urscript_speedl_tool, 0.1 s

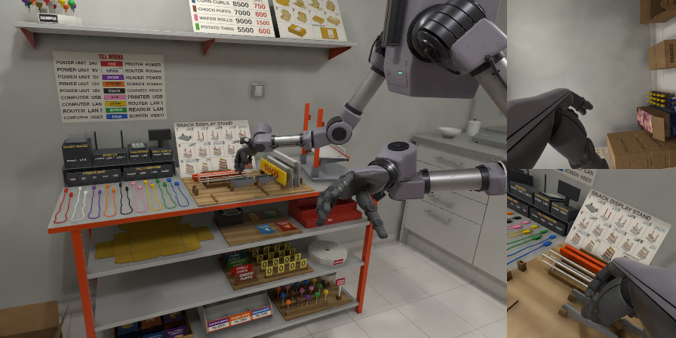R -54 450 1448, -21 97 -10, -43 0 90, 13, tips 15 33 125, 22 61 126, 5 61 126, -11 40 66, -27 38 59. L 192 280 566, -17 51 -84, 97 21 -7, 96, tips 15 12 123, 26 -105 124, 5 -106 125, -16 -106 122, -40 -102 103. Base. Camera 555, 1 29 96, 100 -2 0

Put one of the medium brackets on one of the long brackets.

speedl(in_tool([-0.004, -0.020, 0.033, 0.00, 0.01, 0.11]), a=5) # right
rq_move(222) # right
set_thumb([0.000, 0.000, 0.000]) # right
set_index([0.000, 0.000, 0.000]) # right
set_middle([0.000, 0.000, 0.000]) # right
set_ring([0.000, 0.000, 0.000]) # right
set_little([0.000, 0.000, 0.000]) # right
speedl(in_tool([0.000, 0.000, 0.000, 0.00, 0.00, 0.00]), a=5) # left
rq_move(0) # left
set_thumb([0.000, 0.000, 0.000]) # left
set_index([0.000, 0.000, 0.000]) # left
set_middle([0.000, 0.000, 0.000]) # left
set_ring([0.000, 0.000, 0.000]) # left
set_little([0.000, 0.000, 0.000]) # left
set_base([0.000, 0.000, 0.00])
